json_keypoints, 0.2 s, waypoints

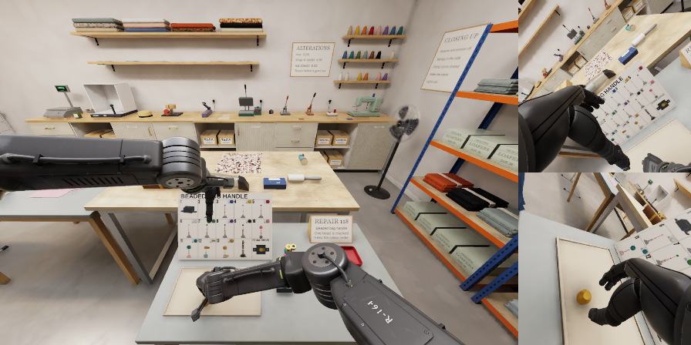R 456 176 53, -1 -1 -100, 73 69 -1, 38, tips 13 14 104, 20 65 105, 6 65 105, -8 34 56, -18 32 50. L 502 114 424, 0 0 -100, -100 0 0, 81, tips 13 10 103, 18 -89 104, 3 -90 105, -11 -90 102, -24 -88 86. Base. Camera 145 0 735, 86 -2 -51, -2 -100 0
{"right": {"points": [456.7, 176.3, 173.1, 434.6, 155.7, 53.4, 476.8, 195.7, 52.9], "thumb": [12.8, 14.0, 104.2], "index": [19.9, 64.5, 105.0], "middle": [5.6, 64.9, 105.3], "ring": [-8.3, 34.2, 55.7], "little": [-17.9, 32.5, 49.7]}, "left": {"points": [502.1, 114.5, 544.0, 451.5, 114.4, 424.1, 552.1, 114.5, 423.8], "thumb": [12.7, 10.4, 103.3], "index": [17.7, -89.1, 104.2], "middle": [3.4, -89.6, 105.2], "ring": [-10.5, -90.1, 102.1], "little": [-23.6, -87.9, 85.7]}, "base": [0.0, 0.0, 0.000]}

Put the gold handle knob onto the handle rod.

{"right": {"points": [454.8, 180.9, 164.4, 434.2, 160.6, 44.4, 475.0, 201.4, 44.4], "thumb": [13.0, 14.1, 104.2], "middle": [5.6, 64.2, 105.2], "little": [-17.8, 32.4, 49.6]}, "left": {"points": [502.0, 114.0, 543.9, 451.4, 113.9, 424.0, 552.0, 114.1, 423.8]}, "base": [0.2, 0.0, 0.000]}
